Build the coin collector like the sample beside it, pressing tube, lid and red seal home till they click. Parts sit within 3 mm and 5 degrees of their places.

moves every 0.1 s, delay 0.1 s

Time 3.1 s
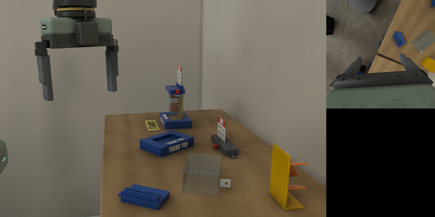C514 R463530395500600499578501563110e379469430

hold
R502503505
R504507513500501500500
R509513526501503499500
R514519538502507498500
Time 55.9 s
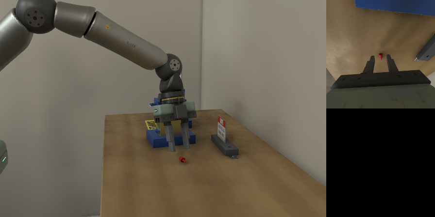C514 R510588469512596474590500543026e425493460

R502510497
R501506498
hold
R500501500
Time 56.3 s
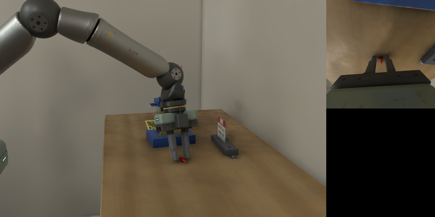C514 R510592468513596474590500543026e426495460

R500500500500500500475
hold
hold
hold
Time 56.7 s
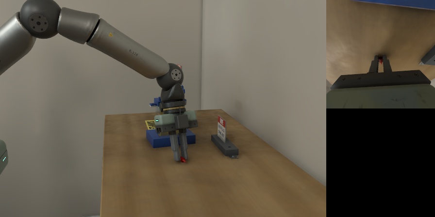C514 R511592468513596474590500543012e426495460

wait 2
R498491501
R495481502502502498500
R485472507506509490500
R476466513511516483500
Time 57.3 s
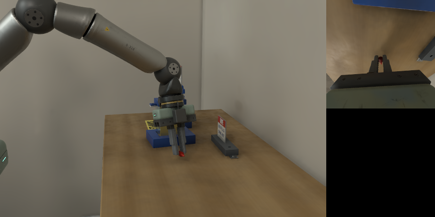C514 R509586469515596476592495540012e423492459

R472464520517520478500
R473467522522523477500
R475470523525524478500
R479473524527523479500
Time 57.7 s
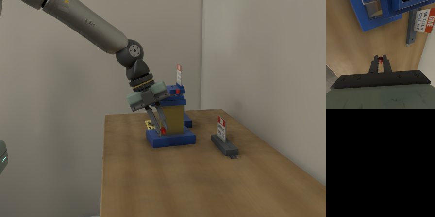C514 R495570478545589496589454496012e395469461

R483475526530521480500
R486476526532520482500
R490477526534518484500
R493478526536516485500
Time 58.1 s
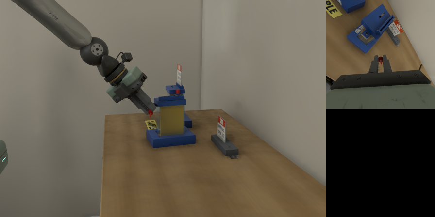C514 R489559490570569517566448446012e379461464

R497480526537514487500e493498492
R500483527538511488500e503502494
R503488528538507490500e516506490
R506492523535505492500e527510486
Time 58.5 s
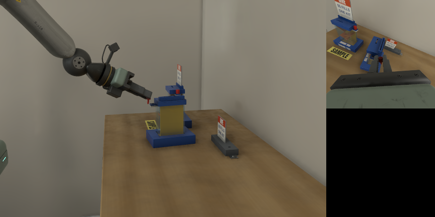C514 R488551501584540536546480413012e380462460

R508500517524503494500e528512486
R506506509513501497500e524511490
R503505504506500499500e513506495
hold
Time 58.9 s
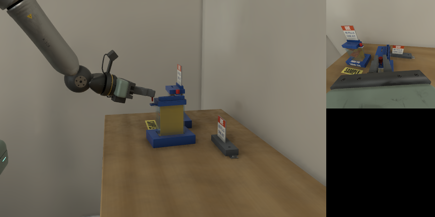C514 R490552506587526541543501410012e389466456

hold
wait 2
R501502500
R500503500
R500504500500500499500
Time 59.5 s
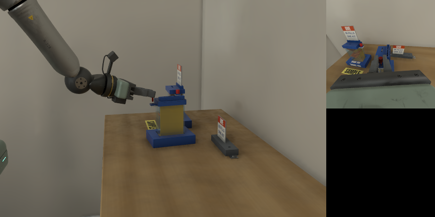C514 R491553506587526542543500410012e390466456

R500505500
R500506499
R500505499
R500506500
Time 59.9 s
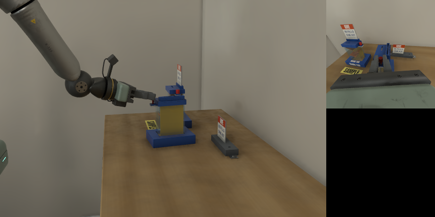C514 R490555506587525542543500410012e392468455

R500507500
R500508500
R500507500
R500509500
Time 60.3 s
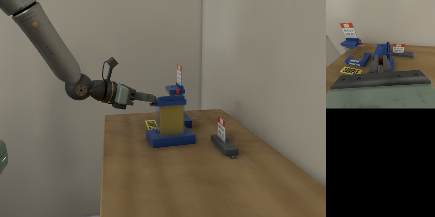C514 R490556506588524542543500410012e394468455

R500511500499500502500
R500513500
R500512500
R500513500
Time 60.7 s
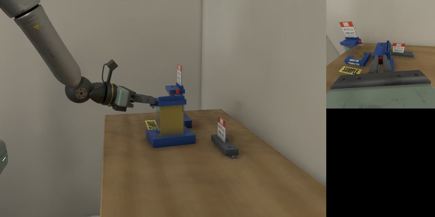C514 R490558506588523542543500410012e396470454

R500515500
R500518500
R500520500
R502501500500500501500
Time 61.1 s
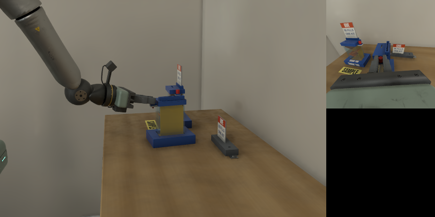C514 R490558506588521542543499410012e397470454

hold
hold
hold
hold
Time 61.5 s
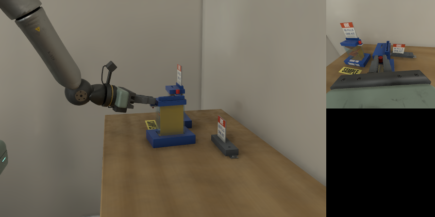C514 R491558506588521542543500410012e396470454

hold
R501501500500500500510
R501501500500500500509
hold
hold
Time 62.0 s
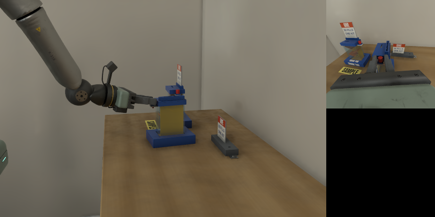C514 R491558506588521542543500410021e397470454

R497499499
R490497496
R484492492499500501500
R483483488499501503500
R492475488498502507513
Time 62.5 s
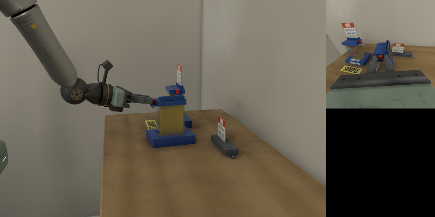C514 R486555503588523542543500410021e387465455

R510470490497503512500
R526472492496504517518
R538480493494505519500
R545490495494506520517
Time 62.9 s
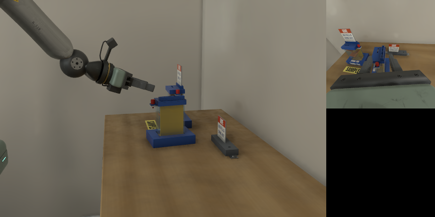C514 R492543499583542535538503407053e377461458

R550502497494507521500
R551512498494507520515
R550522500494506519500
R548530500494506517512
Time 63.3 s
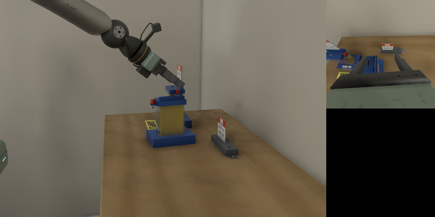C514 R515545498569569523527504404085e399471457

R545536501494506515500
R540538502495505513500
R534539501496504510500
R525534500497503506500
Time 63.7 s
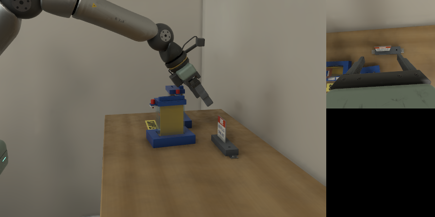C514 R534561499553584511519502402097e422490463

R516524501498502503500
R508512500
R503505500
hold
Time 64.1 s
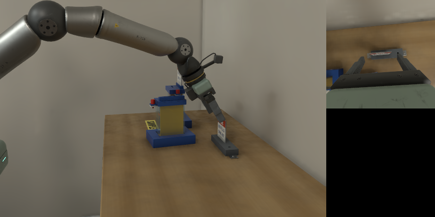C514 R540570499549587508516500401097e428497466

hold
R502504501
R505510501
R508516501
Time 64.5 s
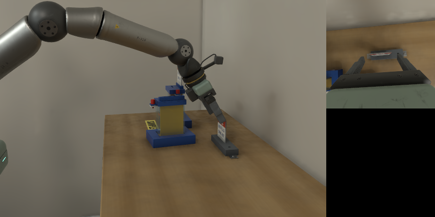C514 R540571499549587508516500401097e429499466

R510517501500500500488
R510516501
R508514501500500500496
R505509501
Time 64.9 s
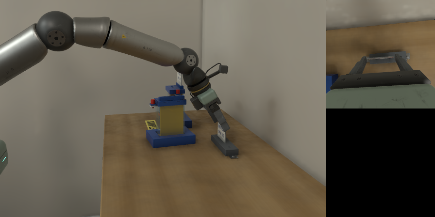C514 R545578500549587508516500401080e433505468

R503506501
hold
hold
R500500500500500500487
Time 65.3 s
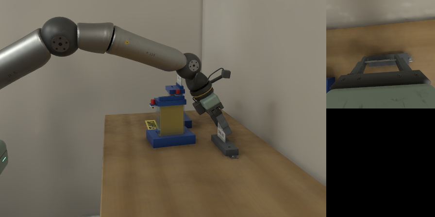C514 R546580500549587508516500401080e434507468

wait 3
R500500500500500500495
hold
hold
R500494500
R500486500
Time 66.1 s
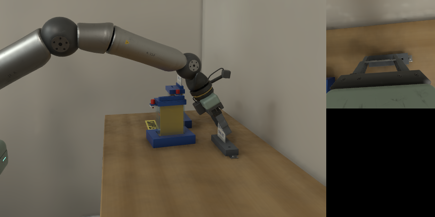C514 R546580500549587508516500401072e434507468

R499479500
R498474500500502501500
R491464501501510503500
R482455502501518505500
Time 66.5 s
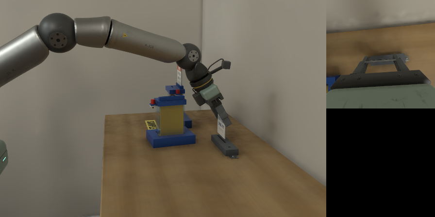C514 R545572500549587508515500401072e432504469

R473449503501528506500
R466450503501536507500
R461456504500541506500
R459463503499543504500
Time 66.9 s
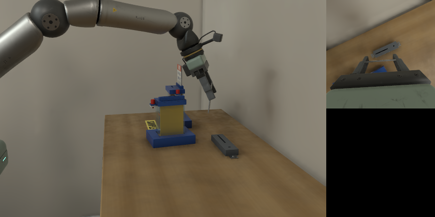C514 R532548501539591488467502405072e422492481

R458471504497544501500e487491524
R459478504495543499500
R462490503494540497500
R465501503493536496500
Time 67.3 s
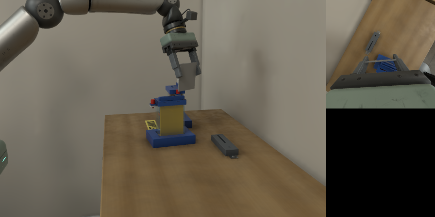C514 R514536503523590463417499445072e416488491

R476510502495524497500
R489514502497512499500
R496510500
R499504500500501500500
